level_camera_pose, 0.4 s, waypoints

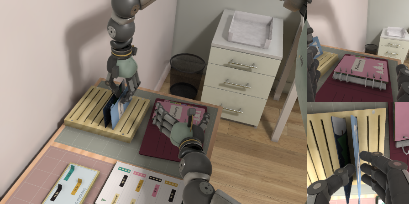R -64 644 818, 1 100 0, 95 -1 -30, 8, tips 0 -14 145, 23 12 147, 0 12 147, -23 12 147. L 121 637 722, -5 15 99, 100 8 4, 126, tips 0 76 145, 23 -74 147, 0 -74 147, -23 -74 147. Base. Camera 747, 4 63 77, 100 -6 0
R484661454501600500595499470008t500500500i500500500m500500500r500500500 L530659430495515599600508504126t500500500i500500500m500500500r500500500 B500500500

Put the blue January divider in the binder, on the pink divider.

R484661455501600500595499470000t500508501i500492500m500492500r500492500 B500499500
